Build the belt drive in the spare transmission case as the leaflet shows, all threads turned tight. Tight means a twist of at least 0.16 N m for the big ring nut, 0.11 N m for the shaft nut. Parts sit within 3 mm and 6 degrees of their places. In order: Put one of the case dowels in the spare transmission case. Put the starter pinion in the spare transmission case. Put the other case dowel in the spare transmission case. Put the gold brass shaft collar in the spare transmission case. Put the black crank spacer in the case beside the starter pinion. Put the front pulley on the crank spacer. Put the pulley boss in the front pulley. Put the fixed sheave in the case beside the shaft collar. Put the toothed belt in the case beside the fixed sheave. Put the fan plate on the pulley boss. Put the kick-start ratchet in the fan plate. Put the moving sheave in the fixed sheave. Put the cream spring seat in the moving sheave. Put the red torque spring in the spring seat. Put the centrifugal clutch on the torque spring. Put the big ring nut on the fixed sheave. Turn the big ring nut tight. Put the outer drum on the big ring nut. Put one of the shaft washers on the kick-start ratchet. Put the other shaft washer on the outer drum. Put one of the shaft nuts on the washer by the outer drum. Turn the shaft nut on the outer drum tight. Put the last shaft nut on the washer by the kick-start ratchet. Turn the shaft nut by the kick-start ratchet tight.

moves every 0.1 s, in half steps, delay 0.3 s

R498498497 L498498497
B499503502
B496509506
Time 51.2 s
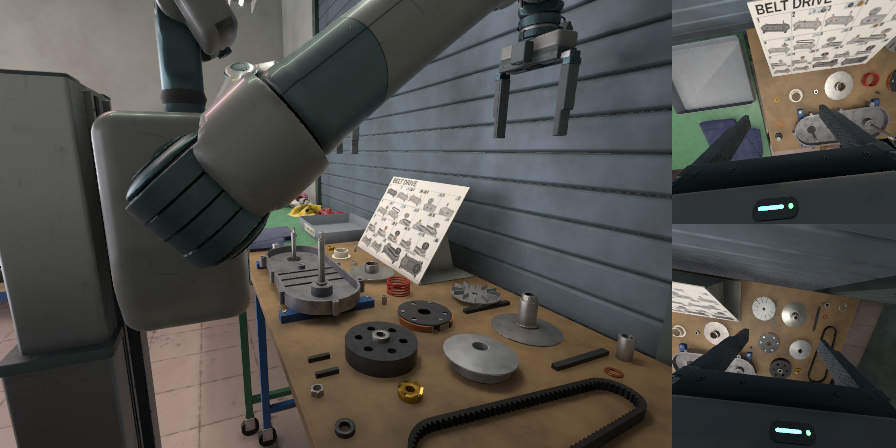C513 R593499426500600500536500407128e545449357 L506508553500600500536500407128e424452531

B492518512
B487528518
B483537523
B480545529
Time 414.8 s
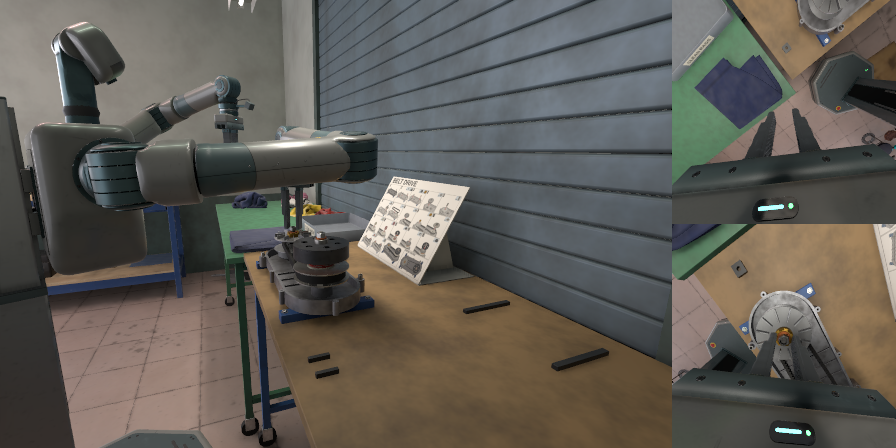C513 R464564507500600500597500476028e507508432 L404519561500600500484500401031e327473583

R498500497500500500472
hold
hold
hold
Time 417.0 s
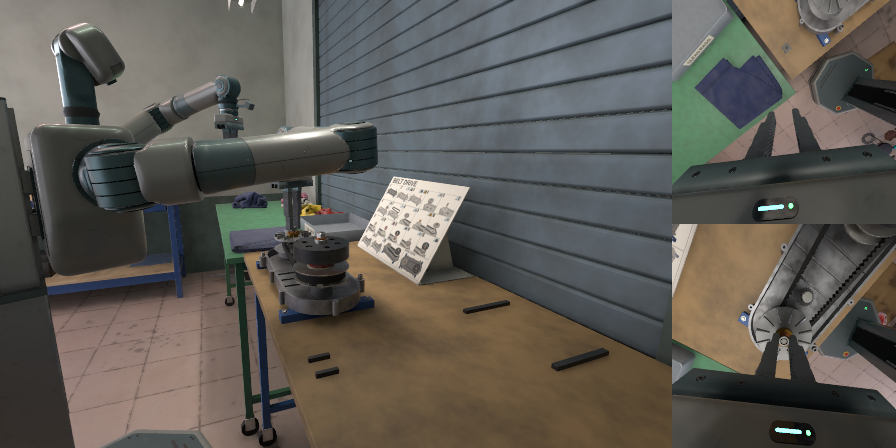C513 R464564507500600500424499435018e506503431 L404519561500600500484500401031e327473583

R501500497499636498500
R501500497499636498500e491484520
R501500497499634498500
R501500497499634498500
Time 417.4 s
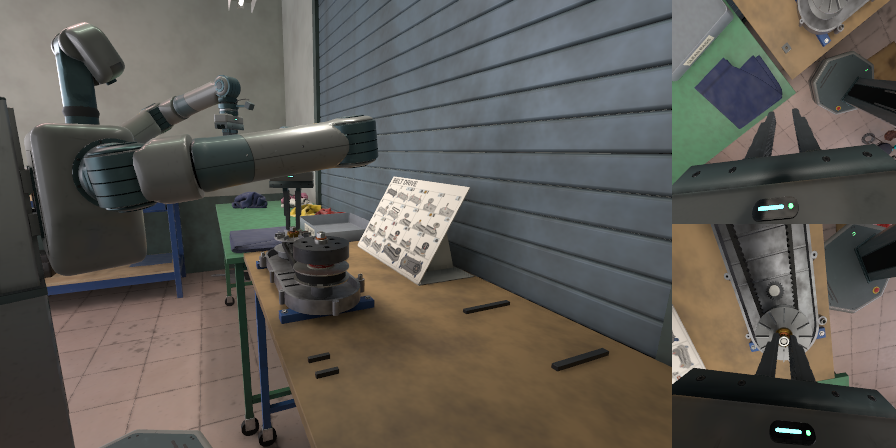C513 R464564507499600500400499510018e506500430 L404519561500600500484500401031e327473583

R501500497499636498500
R501500497499636498500e492482517
R501500497499636498500
R501500497499634498500
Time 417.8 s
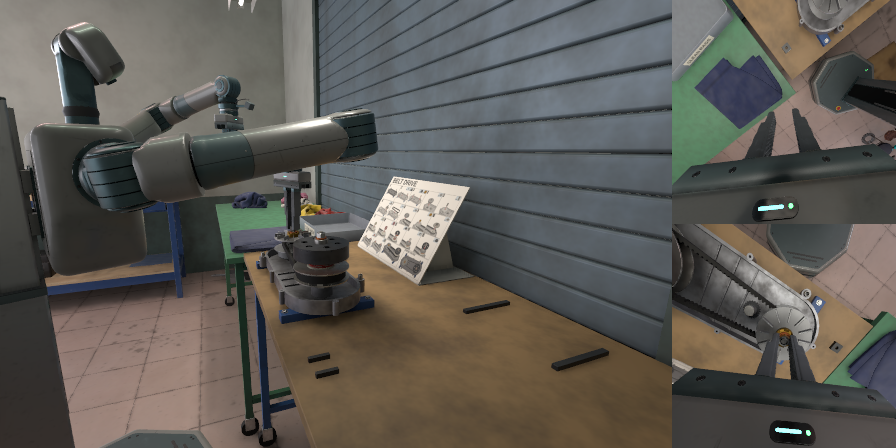C513 R464564507499600500438500578018e506497430 L404519561500600500484500401031e327473583

R501500497499636498500
R501500497499628498500
R501500497499590498500
R501500497499548498510
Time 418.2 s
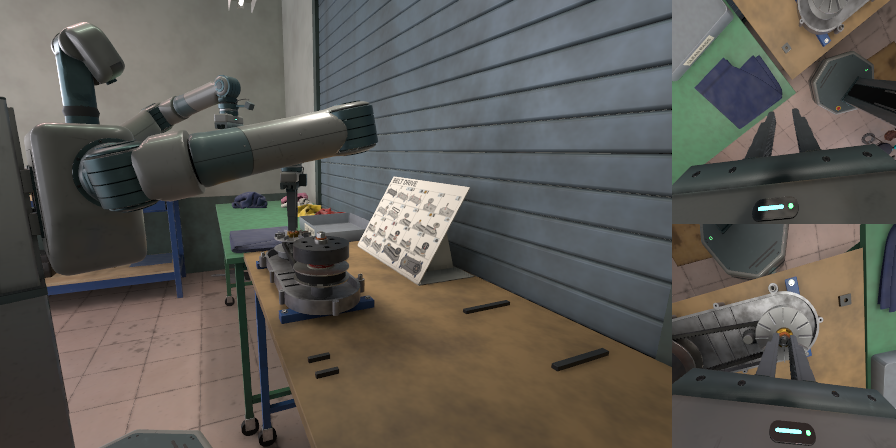C513 R464564507499600500503500600018e505493430 L404519561500600500484500401031e327473583

hold
hold
hold
hold
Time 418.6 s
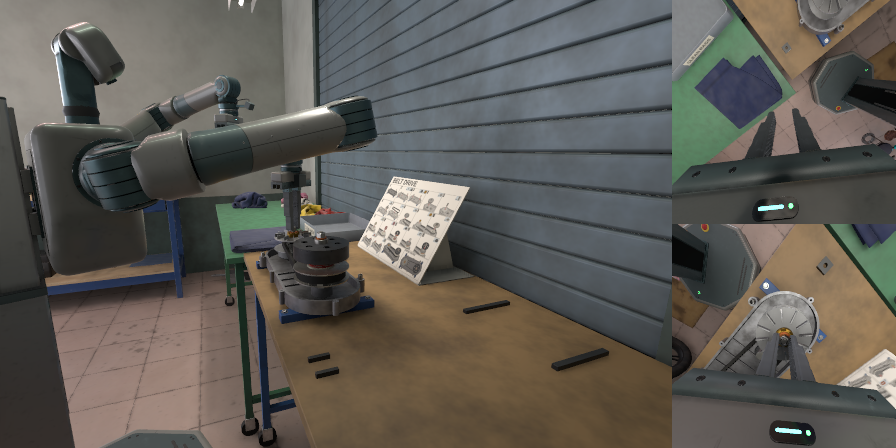C513 R464564507500600500559500581028e505491430 L404519561500600500484500401031e327473583

hold
R500500496501456502500e496506516
R500500496501410502500
R500500496501378502500
R500502496500368500500
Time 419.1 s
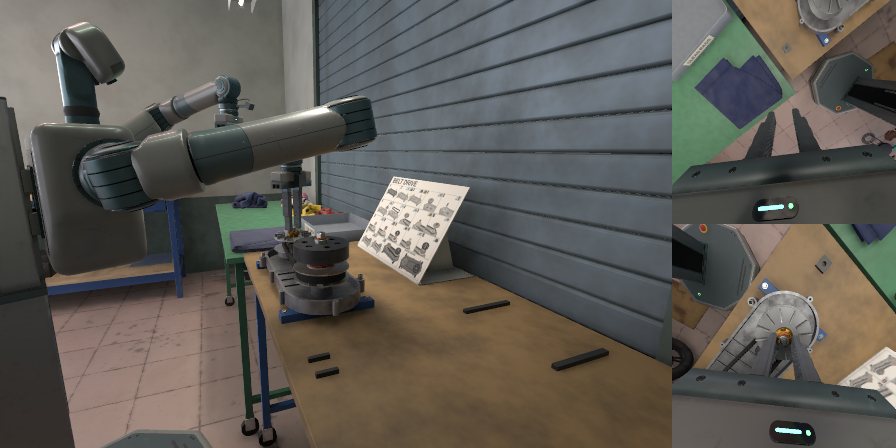C513 R464564507500600499560500580028e505491430 L405519561500600500484500401031e327473583

R501502497502366499500
R501502497502364499500
R499500498500364500500
R498500497500364500500e496518521
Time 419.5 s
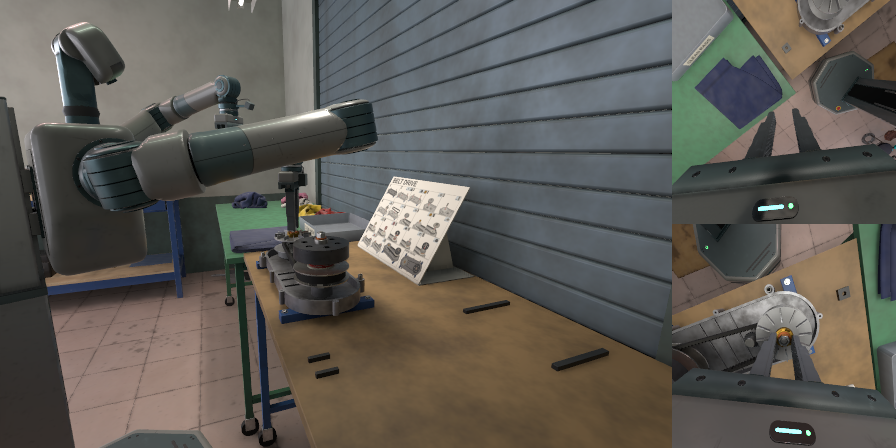C513 R464564507499600500513500599028e505493430 L404519561500600500484500401031e327473583

R499500498500364500500
R500500496500364500500
R500500496500364500500
R501500497501366502500
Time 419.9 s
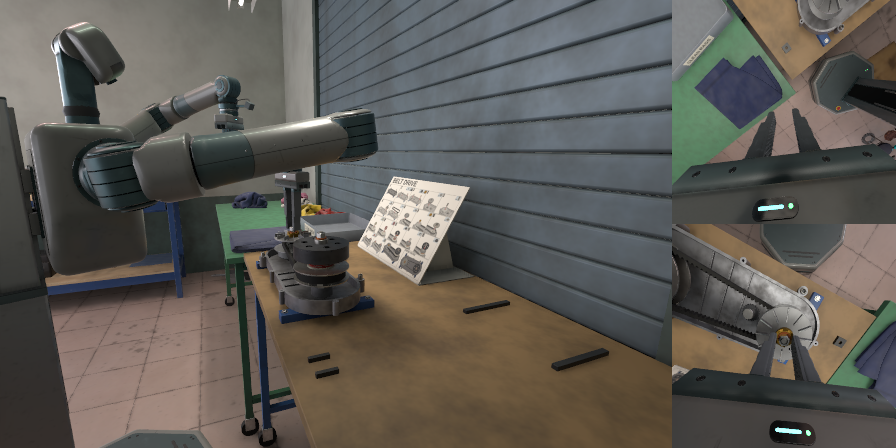C513 R464564507500600500430500572028e506497430 L405519561500600500484500401031e327473583

R501502497501366502500
R501502497500364500500e497518518
R498502497500364500500
R498500497500364500500
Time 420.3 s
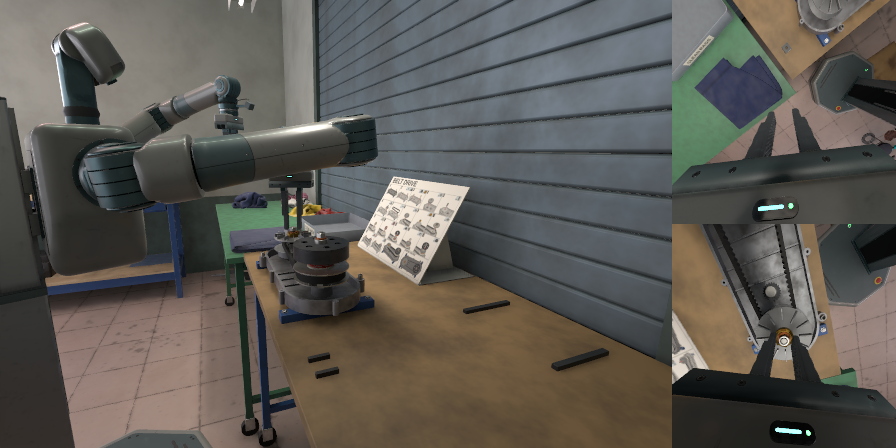C513 R464564507500600500400500509028e506500431 L404519561500600500484500401031e327473583

R498500497500364500500
R501500497500364500500
R501500497500364500500e495514519
R501500497500366500500
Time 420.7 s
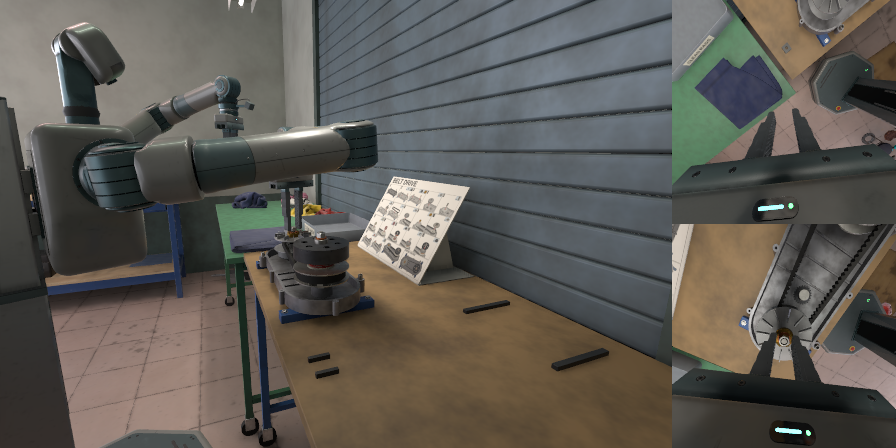C513 R464564507500600500431500427028e506502431 L404519561500600500484500401031e327473583

R500500496500366500500
R500500496500366500500
R500500496500364500500
R499500498500364500500
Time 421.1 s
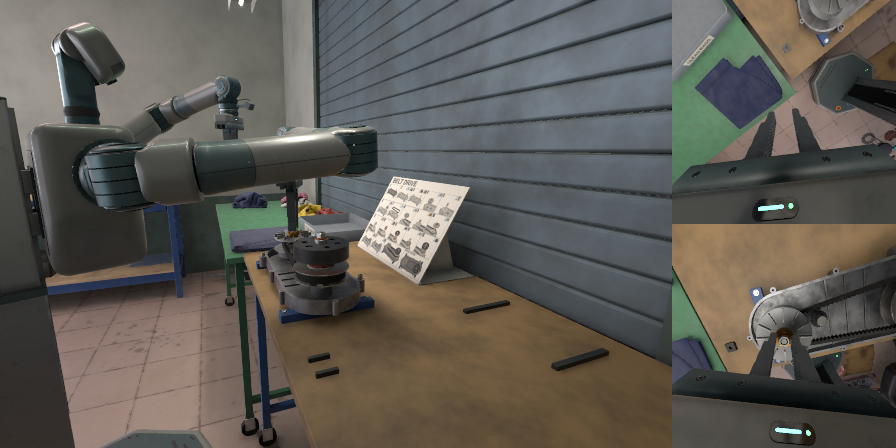C513 R464564507500600500495500400028e507505431 L405519561500600500484500401031e327473583

R499500498500364500500e493514523
R499500498500372500500
R501500497500410500500
R500502496500452500500
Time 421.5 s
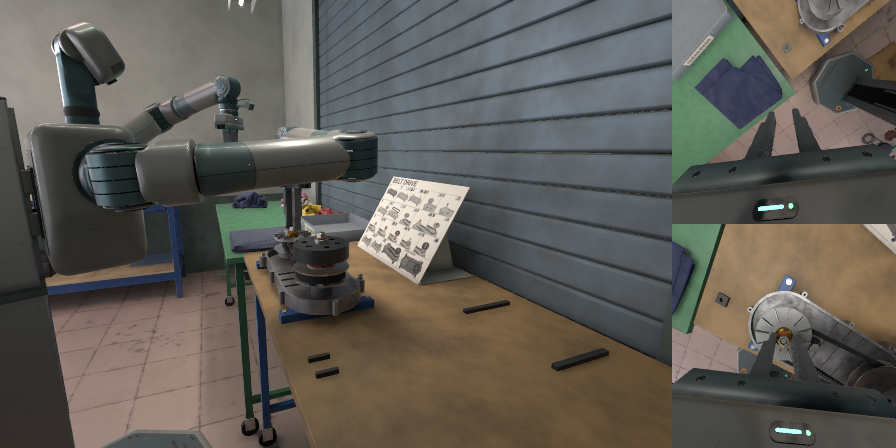C513 R464564507500600500575500434028e507507432 L405519561500600500484500401031e327473583

hold
hold
hold
R501500497500500500472
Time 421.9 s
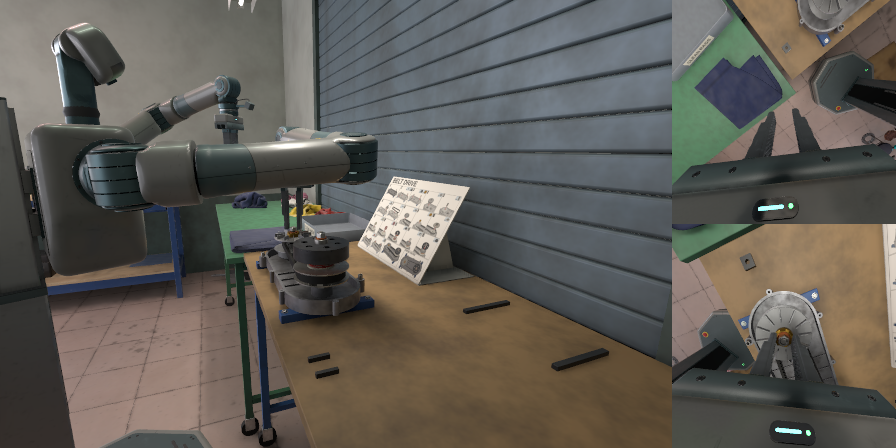C513 R464564507500600500599500485028e507509432 L404519561500600500484500401031e327473583

hold
hold
hold
hold
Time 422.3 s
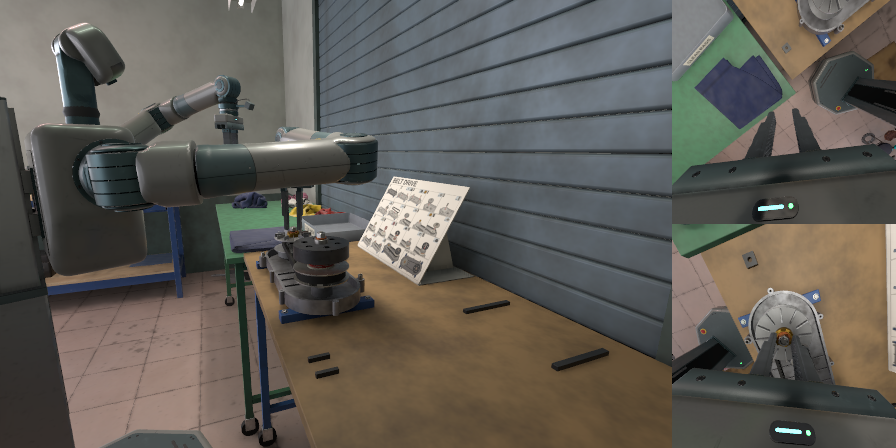C513 R464564507500600500599500489023e507509432 L404519561500600500484500401031e327473583

hold
R501500497500546500500
R501500497500590500500
R501500497500622500500e493490519
R501500497500632500500
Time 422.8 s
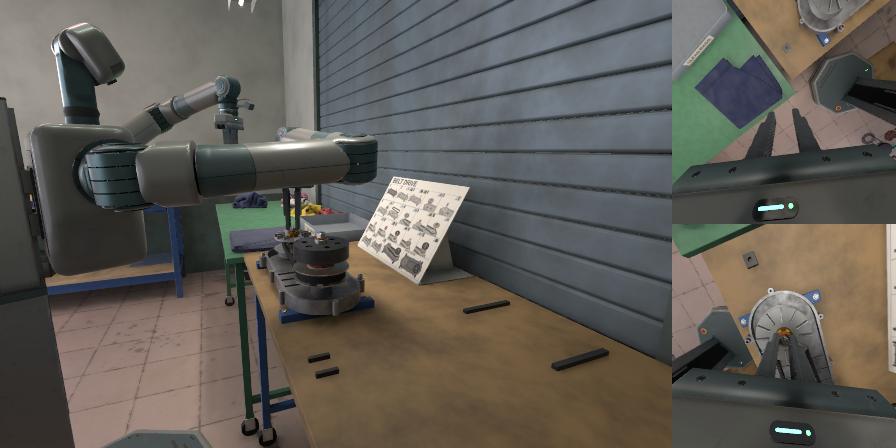C513 R464564507500600500599500488018e507509432 L404519561500600500484500401031e327473583

R501500497500636500500
R501500497500636500500
R501500497500636500500e493488516
R501500497499636498500
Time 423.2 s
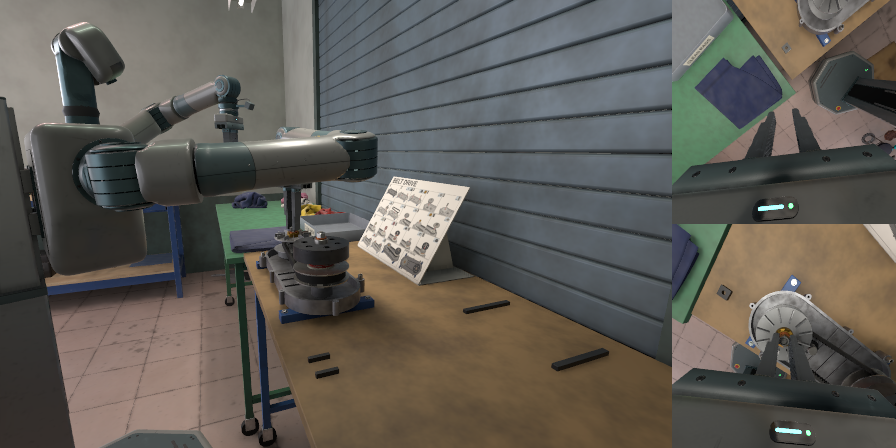C513 R464564507500600500569500427018e507507432 L404519561500600500484500401031e327473583

R501500497499638498500
R501500497499638498500
R501500497500638500500
R501500497500636500500e493488516
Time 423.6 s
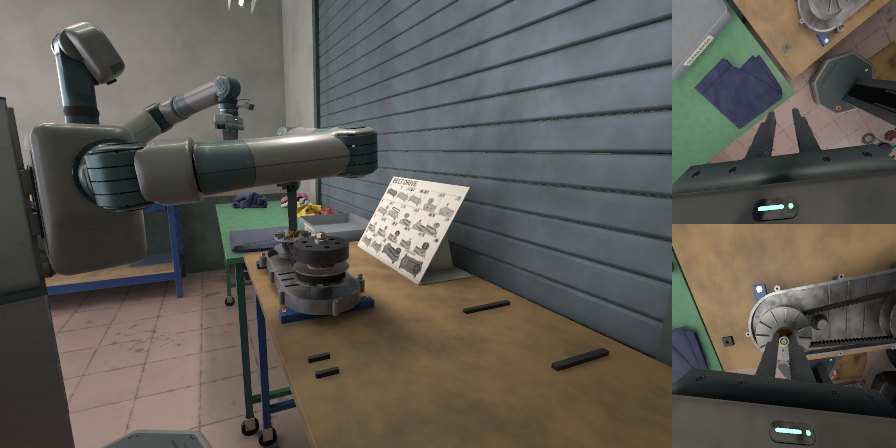C513 R464564507500600500495500400018e507505431 L404519561500600500484500401031e327473583

R501500497500636500500
R501500497500636500500
R501500497500636500500
R501500497499636498500e491484520
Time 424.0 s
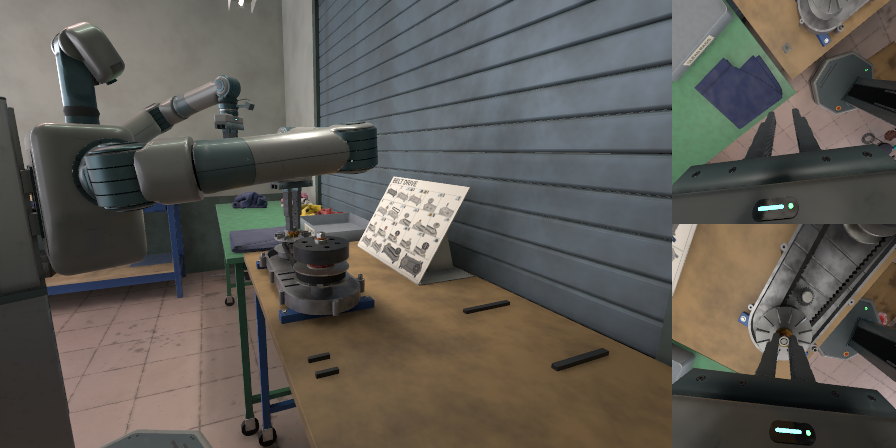C513 R464564507500600500424499435018e507503431 L404519561500600500484500401031e327473583

R501500497499636498500
R501500497499636498500
R501500497499636498500
R501500497500636500500
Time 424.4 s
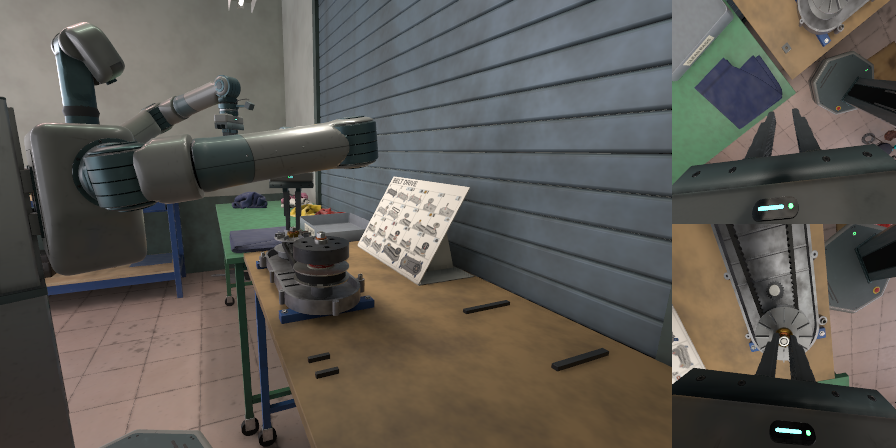C513 R464564507499600500400499500018e506500430 L404519561500600500484500401031e327473583

R501500497499636498500e492482517
R501500497499636498500
R501500497499636498500
R501500497499634498500
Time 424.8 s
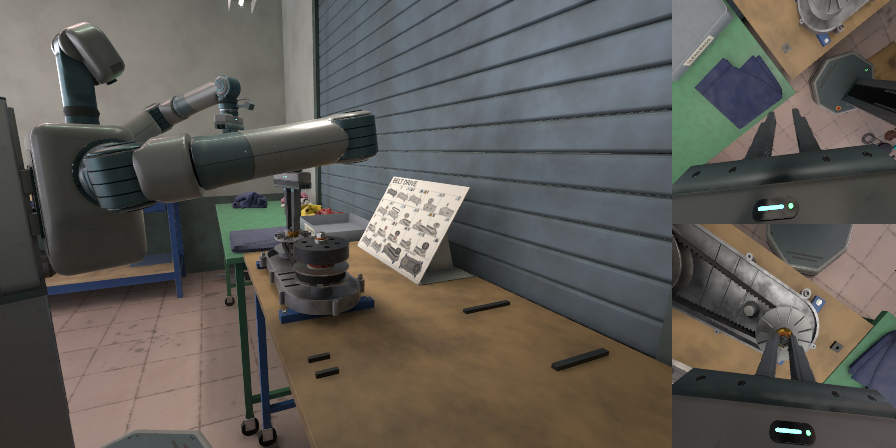C513 R464564507499600500431500572018e506498430 L404519561500600500484500401031e327473583

R501500497499634498500
R501500497499628498500e490480518
R501500497500592500500
R501500497500548500510
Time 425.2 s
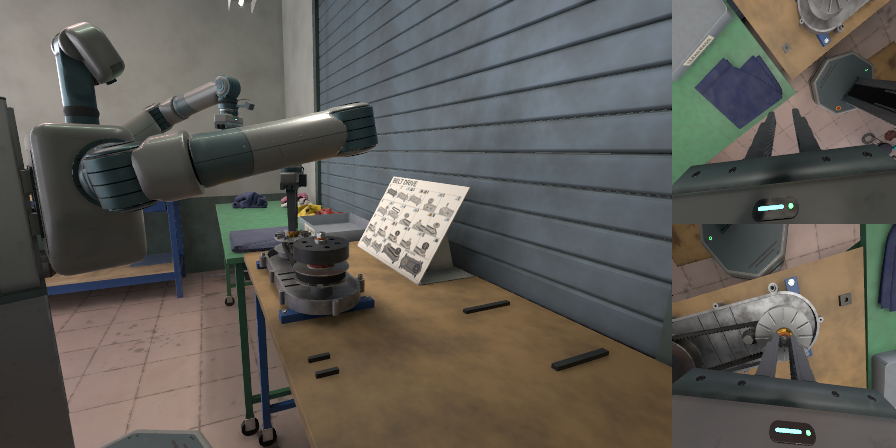C513 R464565507499600500504500600018e505494430 L404519561500600500484500401031e327473583

hold
hold
hold
hold
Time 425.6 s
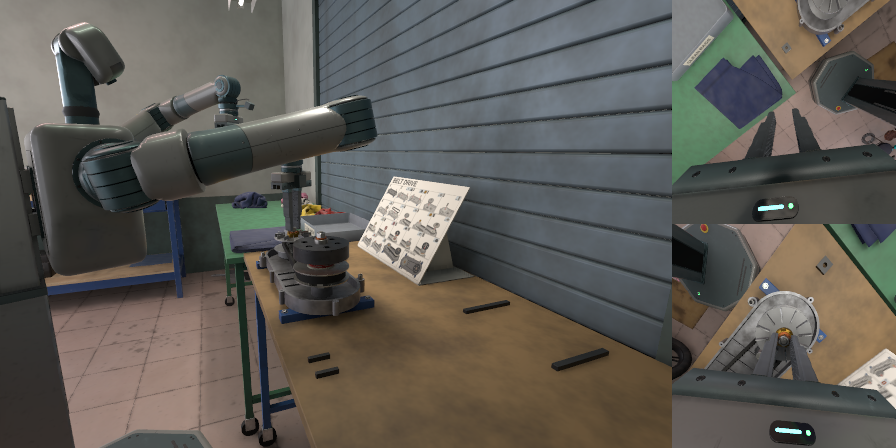C513 R464565507500600500559500580028e505491429 L404519561500600500484500401031e327473583

hold
R500500496500456500500
R500500496500412500500
R500502496500378500500
R499502498500368500500
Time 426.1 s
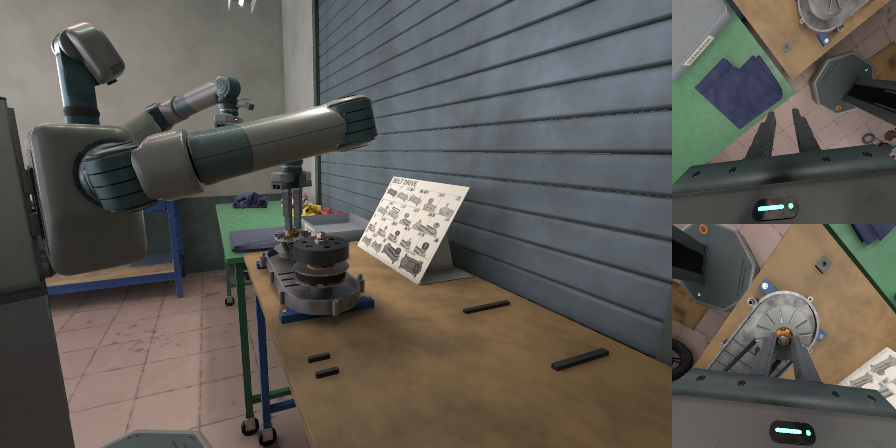C513 R464564507500600500559500581028e505491430 L404519561500600500484500401031e327473583

R499502498500366500500e500524519
R499500498503364501500
R500500496501364502500
R500500496500364500500
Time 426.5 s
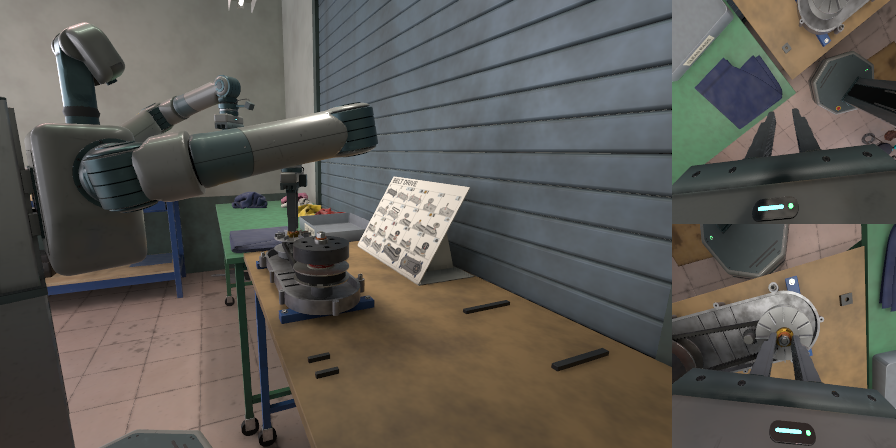C513 R464565507500600499504501600028e505494430 L405519561500600500484500401031e327473583

R501500497500364500500
R499502498500364500500e496518521
R499500498501366502500
R500500496501366502500
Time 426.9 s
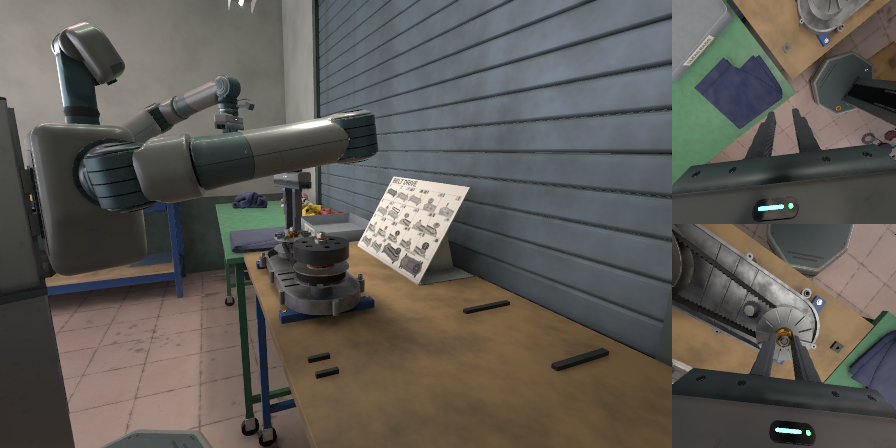C513 R464564507500600500424500565028e506497430 L405519561500600500484500401031e327473583

R500500496502364499500
R500500496502364499500
R498500497500364500500e496520521
R499500498500364500500
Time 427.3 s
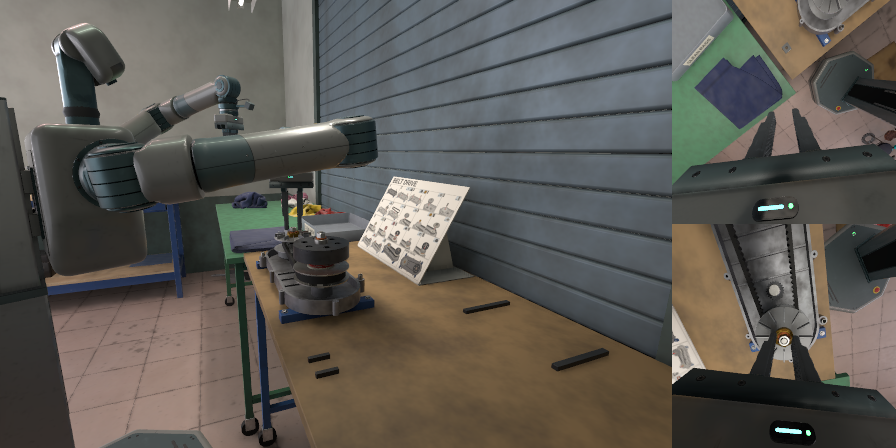C513 R464564507500600499400500490028e506500431 L404519561500600500484500401031e327473583

R501500497500364500500
R501502497500366500500e495516519
R500502496500366500500
R501500497500364500500
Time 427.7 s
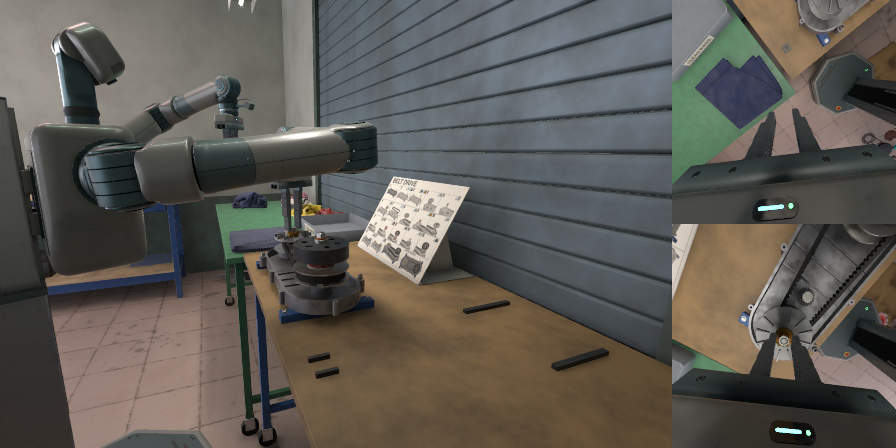C513 R464564507500600500439500421028e506503431 L405519561500600500484500401031e327473583

R500500496500364500500
R500500496500364500500
R498502497500364500500e495516519
R499500498500364500500
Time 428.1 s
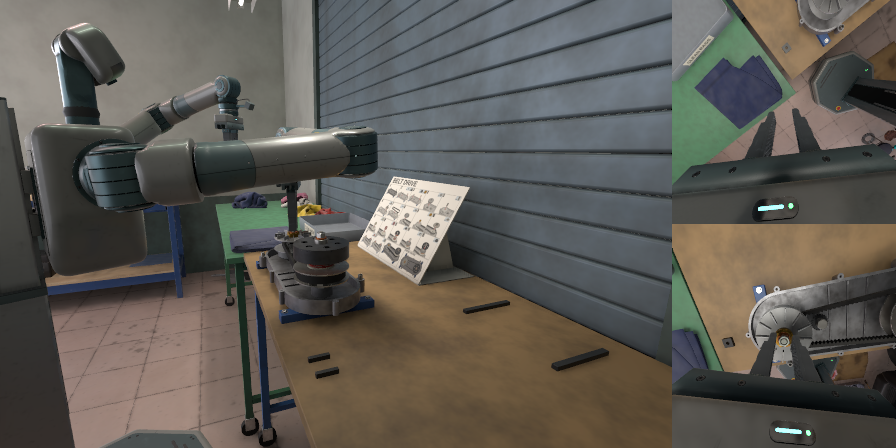C513 R464564507500600500514500401028e507505431 L404519561500600500484500401031e327473583

R501500497500366500500
R501500497500372500500
R501500497500410500500
R499500498500452500500
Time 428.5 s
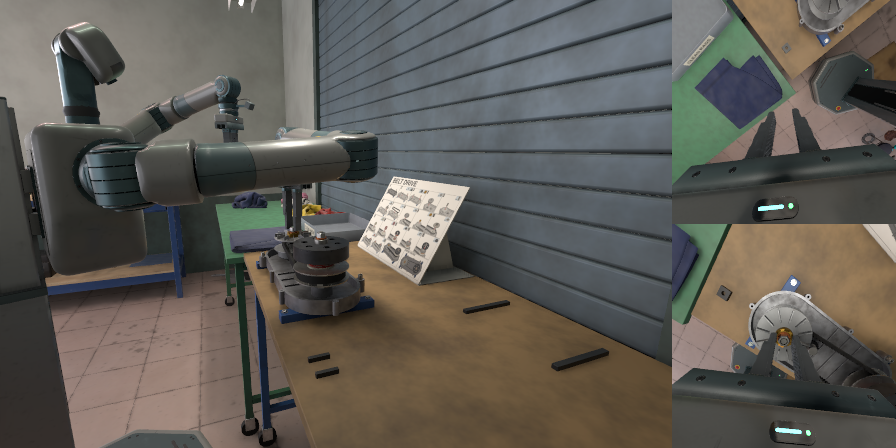C513 R464564507500600500581500442028e507507431 L405519561500600500484500401031e327473583

hold
hold
R500500496
R500500496500500500472
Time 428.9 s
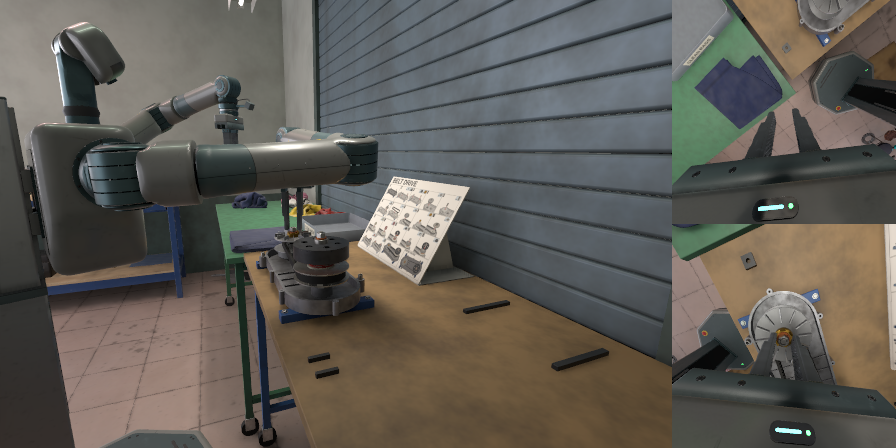C513 R465564507500600500599500486028e507509432 L405519561500600500484500401031e327473583

hold
hold
hold
hold
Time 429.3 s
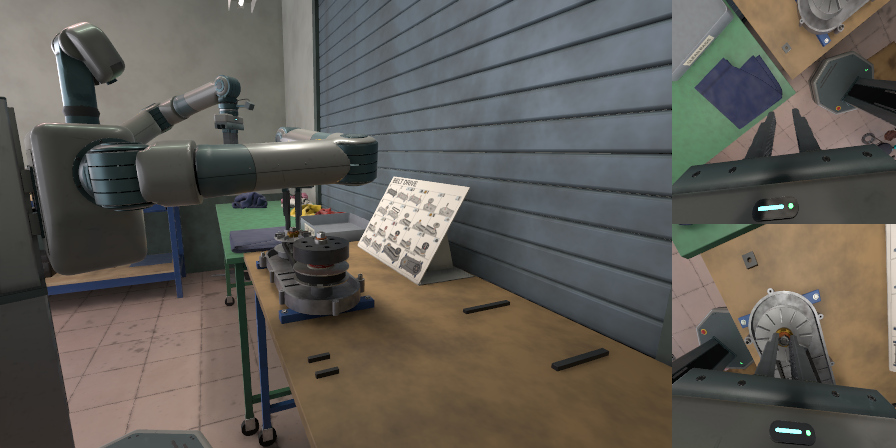C513 R464564507500600500599500488018e507509432 L404519561500600500484500401031e327473583

hold
R501502497500544500500
R501502497500590500500e493492519
R500502496500622500500
R500502496500632500500
R500502496500634500500
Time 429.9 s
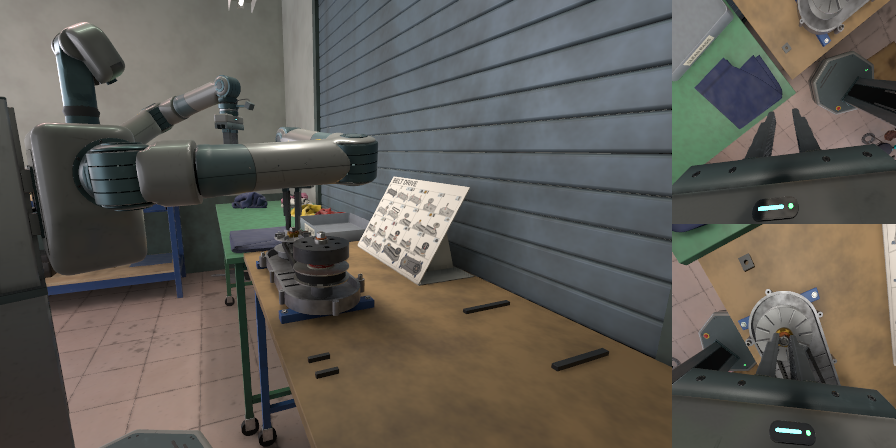C513 R464564507500600500597500476018e507509432 L404519561500600500484500401031e327473583

R500502496500636500500
R500502496500636500500e493488516
R501502497500636500500
R501502497500636500500
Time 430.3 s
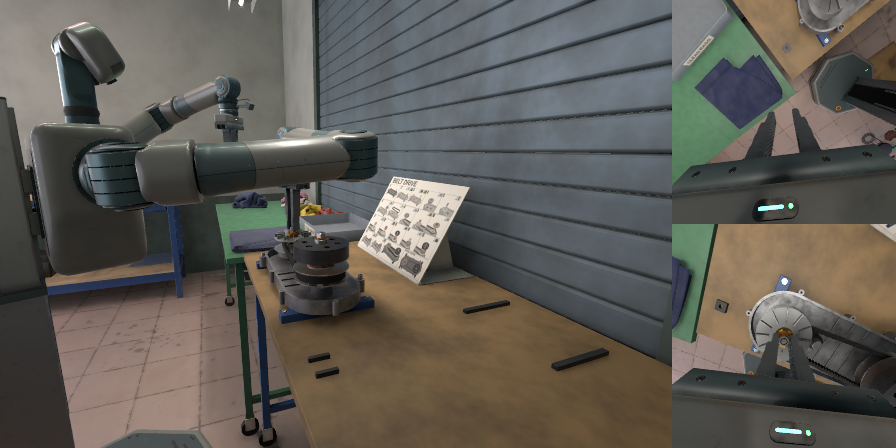C513 R464565507500600500552500415018e507507431 L404519561500600500484500401031e327473583

R501502497500636500500
R501502497500636500500
R501502497500636500500e493488516
R501502497500636500500
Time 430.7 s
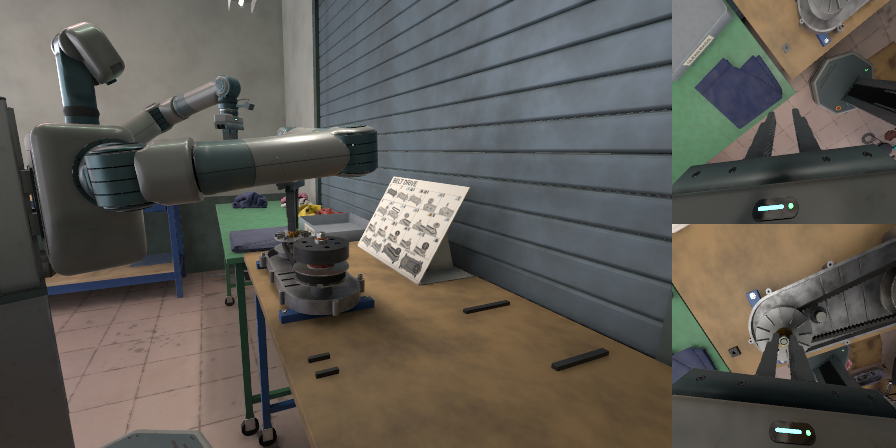C513 R464565507500600500484500401018e507505431 L404519561500600500484500401031e327473583

R501502497500634500500
R501502497500634500500
R501502497500636500500
R501502497500636500500e491486520
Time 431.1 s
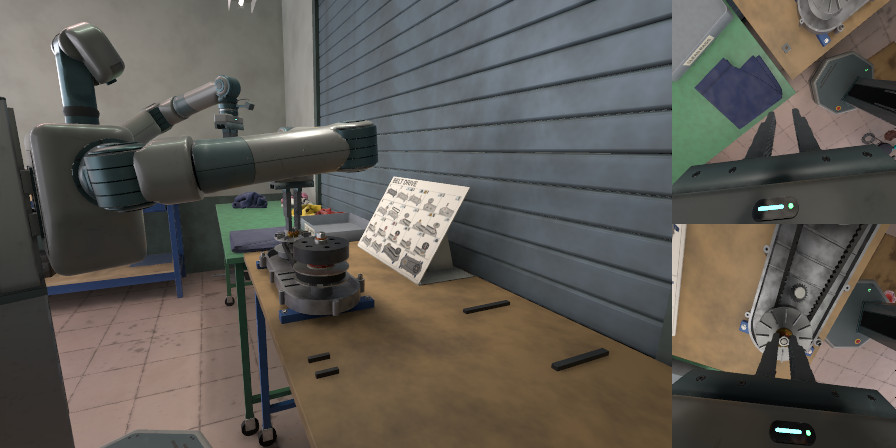C513 R464565507500600500412500452018e506502431 L404519561500600500484500401031e327473583

R501502497499636498500
R501502497499636498500
R501502497499636498500
R501502497500636500500
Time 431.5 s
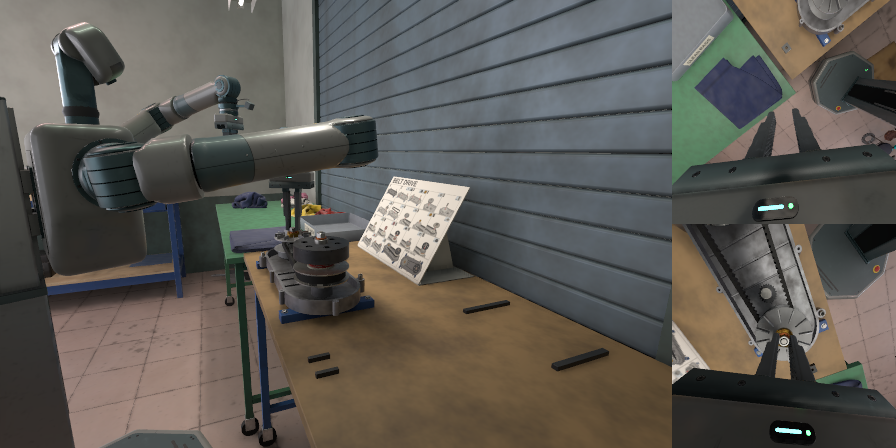C513 R464565507499600500404499529018e506500430 L404519561500600500484500401031e327473583

R501502497500634500500e492484517
R501502497499634498500
R501502497499636498500
R501502497499636498500
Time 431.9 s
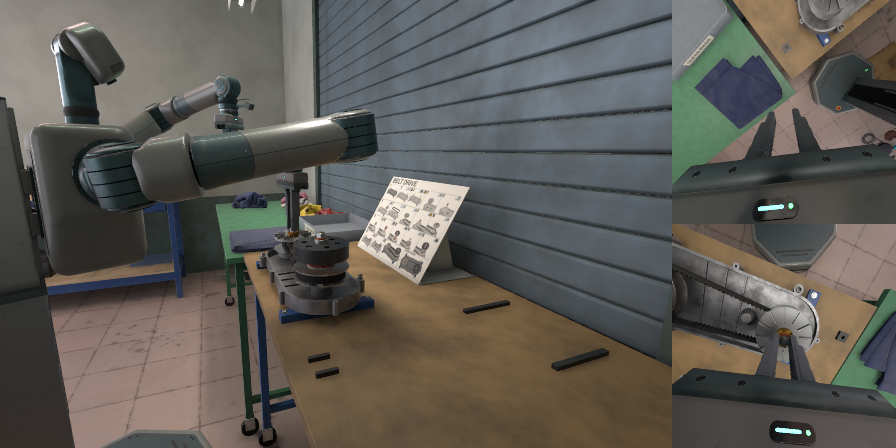C513 R464565507499600500455500589018e506497430 L404519561500600500484500401031e327473583

R501502497500628500500
R501502497500590500500
R501502497500548500510
hold
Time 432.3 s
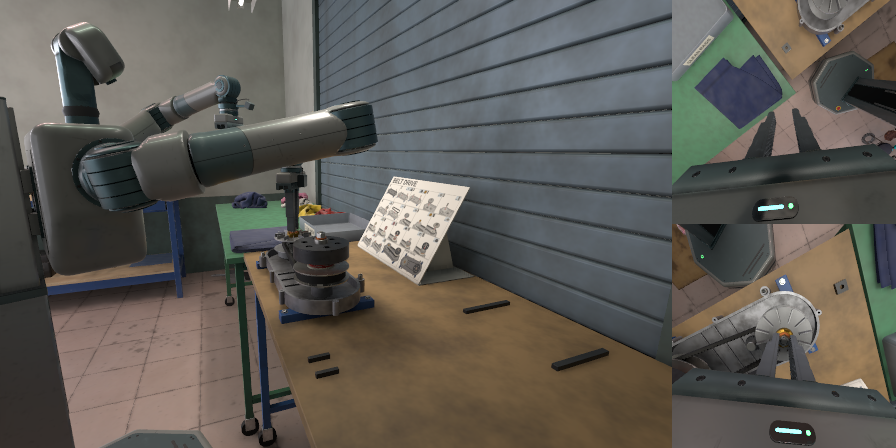C513 R464565507500600500524500597018e505493430 L404519561500600500484500401031e327473583

hold
hold
hold
hold
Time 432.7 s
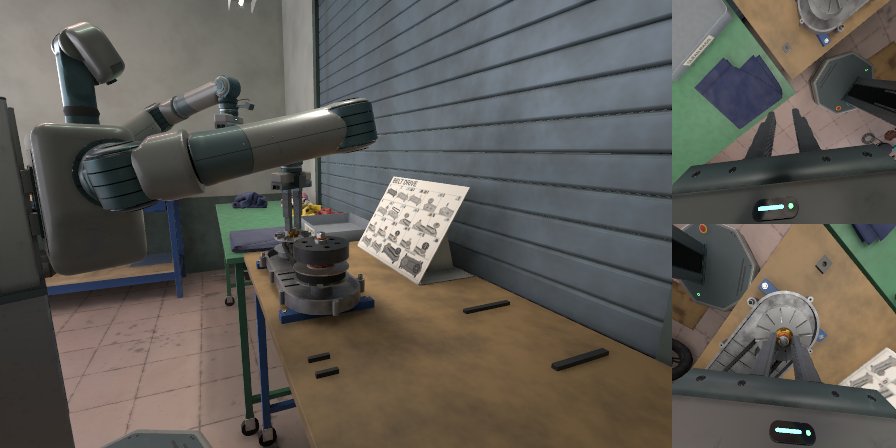C513 R464565507500600500560500580028e505492430 L405519561500600500484500401031e327473583

R500500496500456500500
R500500496500410500500e496514521
R501500497500378500500
R501500497500368500500
R500500496500366500500
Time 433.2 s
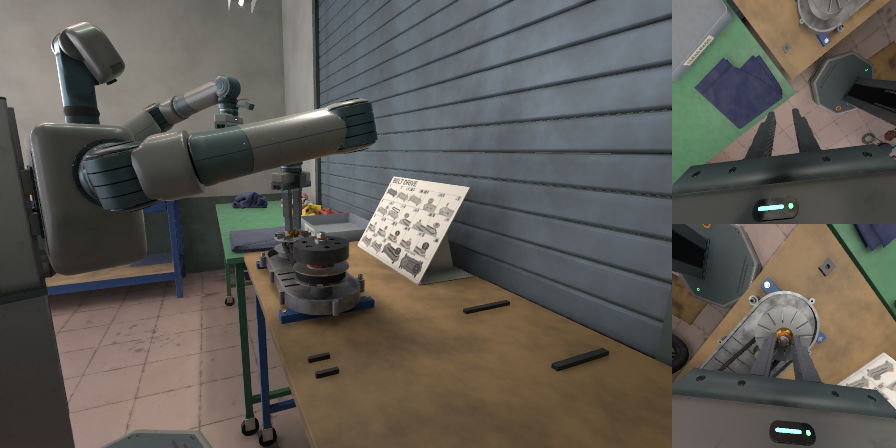C513 R464565507500600500549500587028e505492430 L404519561500600500484500401031e327473583

R498500497500364500500
R500502496500364500500e499522517
R499500498501364502500
R501500497501364502500
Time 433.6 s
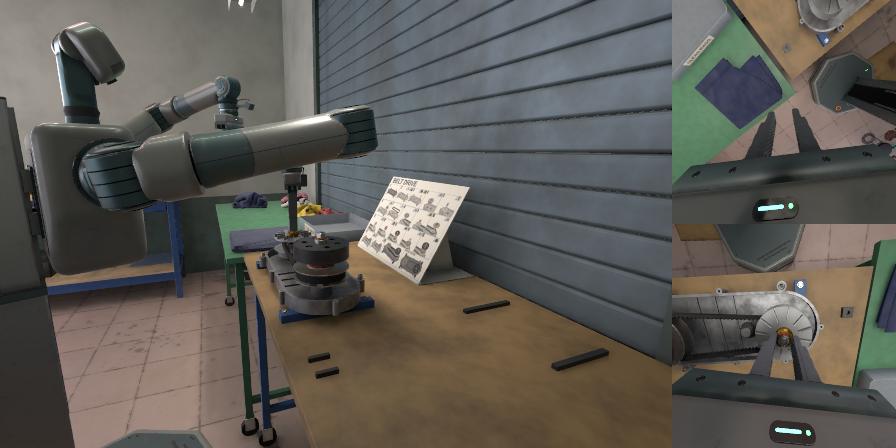C513 R464565507500600499474500597028e505495430 L405519561500600500484500401031e327473583

R501500497501366502500
R501502497500366500500e499522517
R500502496502364499500
R498500497500364500500
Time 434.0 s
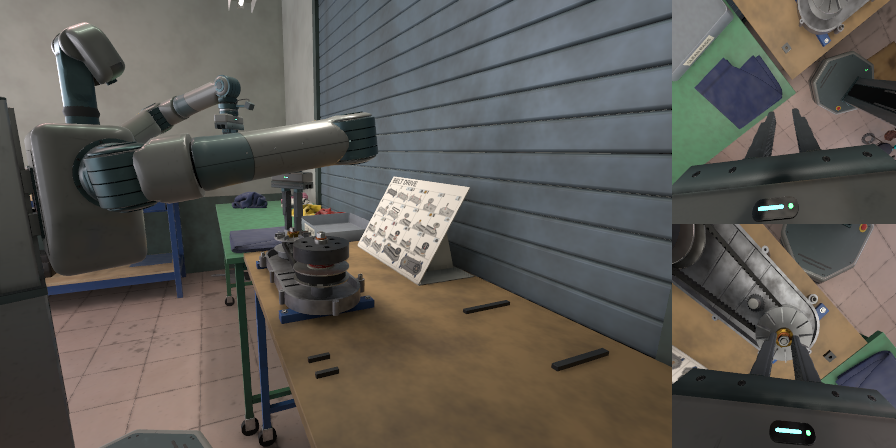C513 R464565507500600499412500548028e506498430 L404519561500600500484500401031e327473583

R498500497500364500500
R499500498500364500500e495516522
R501500497501364502500
R501500497501364502500
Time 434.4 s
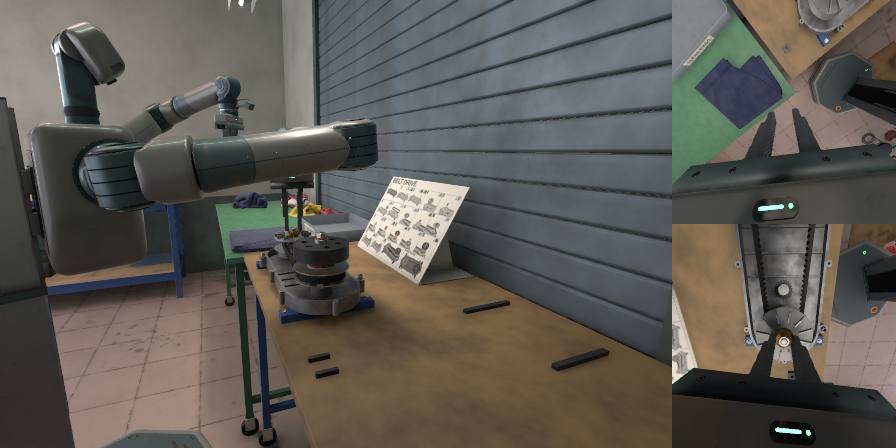C513 R464565507500600500405500470028e506501431 L404519561500600500484500401031e327473583

R500502496500366500500
R500502496500366500500
R498500497500364500500e495514519
R500500496500364500500
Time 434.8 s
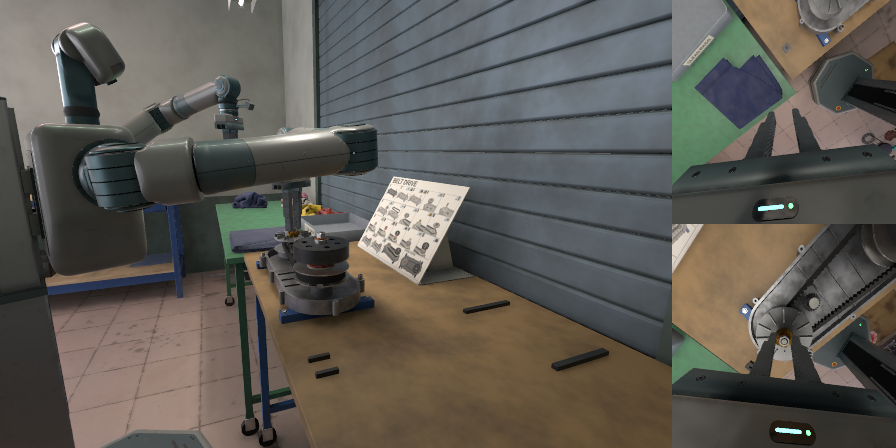C513 R464565507500600500456500410028e507504431 L404519561500600500484500401031e327473583

R501500497500364500500
R501500497500366500500
R499500498500366500500
R499500498500364500500e493512523
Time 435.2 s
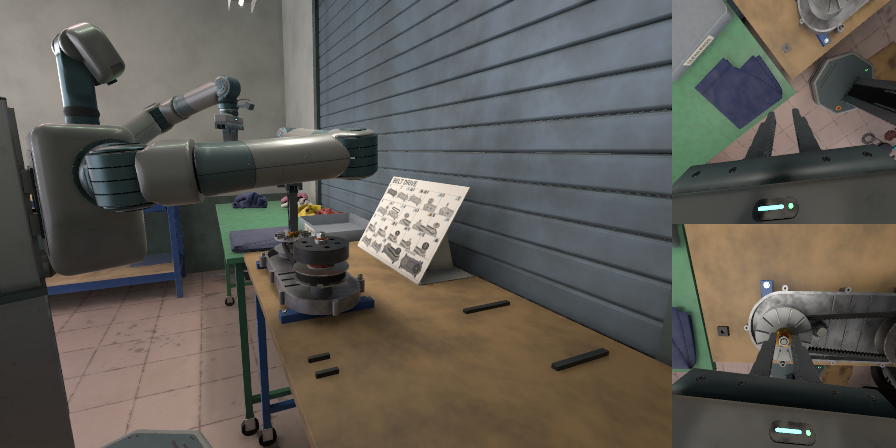C513 R464565507500600500534500406028e507506431 L404519561500600500484500401031e327473583

R500502496500372500500
R500500496500408500500
hold
hold
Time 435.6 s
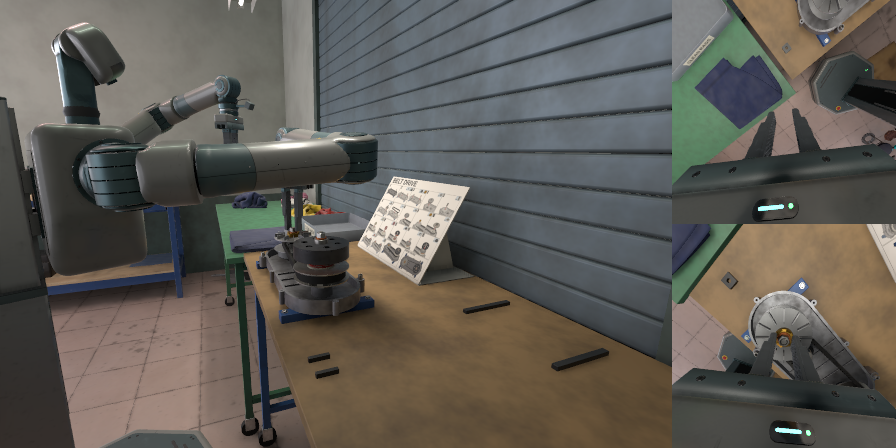C513 R464565507500600500591500459028e507508432 L405519561500600500484500401031e327473583

hold
hold
R501500497500500500472
hold
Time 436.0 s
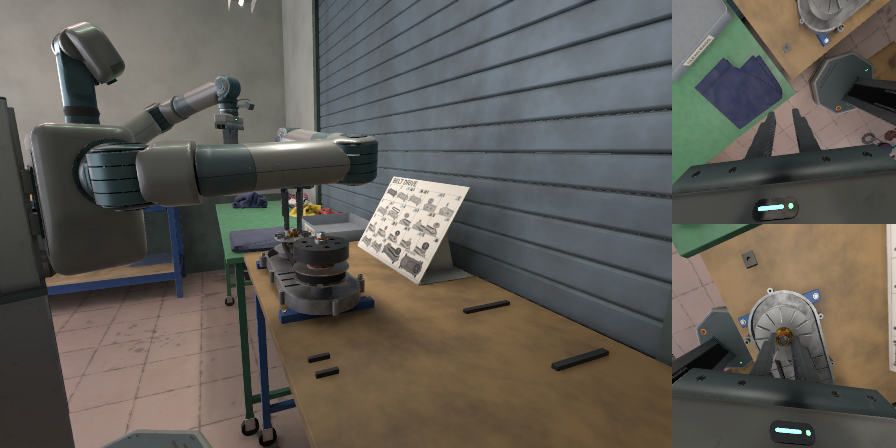C513 R464565507500600500599500488028e507509432 L405519561500600500484500401031e327473583

hold
hold
hold
hold
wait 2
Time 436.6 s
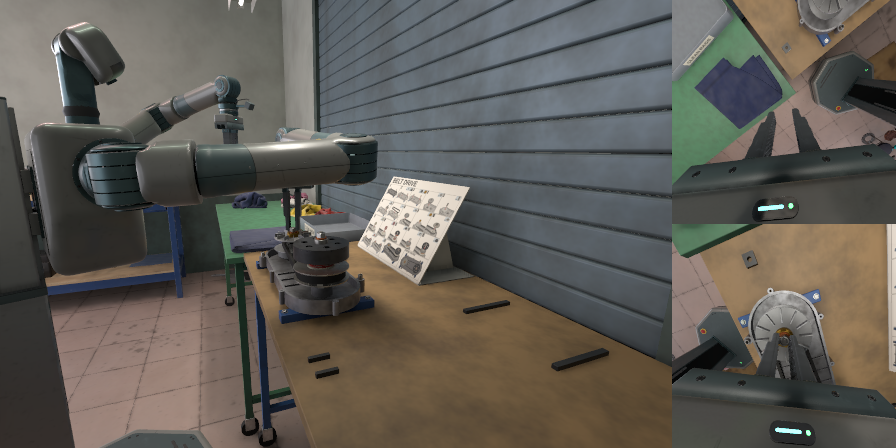C513 R464565507500600499599500488018e507509432 L404519561500600500484500401031e327473583

R501502497502546499500
R501502497502592499500
R501502497500624500500e496492512
R501502497500634500500
R501502497500636500500
R501502497500638500500
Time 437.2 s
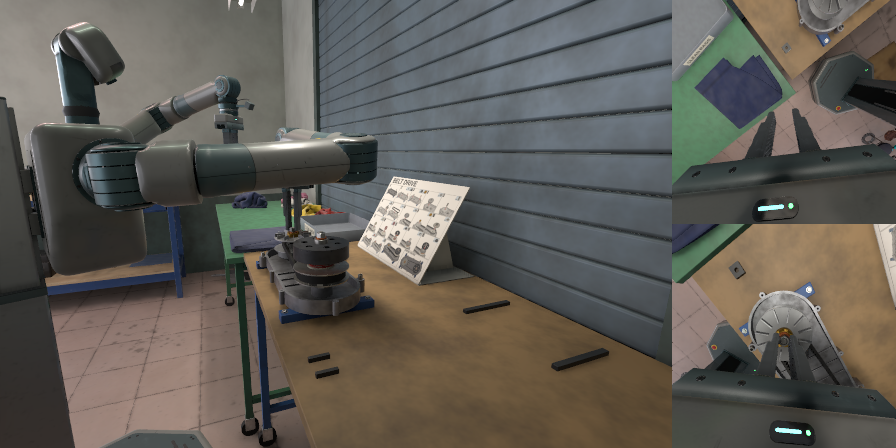C513 R464565507500600500591500458018e507509432 L404519561500600500484500401031e327473583

R501502497500638500500
R501502497500638500500e493488516
R501502497499638498500
R501502497499638498500
